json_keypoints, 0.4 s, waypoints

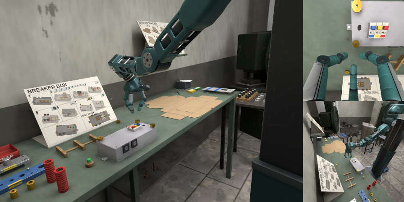R 597 -10 128, 4 2 -100, 28 96 3, 34, tips 0 -26 152, 22 13 152, -21 12 152. Base. Camera -240 487 433, 78 -57 -27, -60 -80 -6
{"arm": {"points": [592.2, -12.7, 248.1, 589.2, -35.8, 127.4, 604.2, 15.6, 129.1], "thumb": [0.0, -25.5, 152.5], "index": [22.0, 12.7, 152.2], "middle": [-21.2, 12.2, 151.8]}, "base": [0.0, 0.0, 0.000]}

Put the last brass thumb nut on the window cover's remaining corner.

{"arm": {"points": [625.1, -17.0, 262.3, 631.1, -39.5, 141.5, 619.2, 13.2, 143.2], "thumb": [0.0, -25.8, 152.1], "index": [22.1, 12.6, 152.2], "middle": [-21.4, 12.5, 152.0]}, "base": [0.1, 0.0, -0.001]}
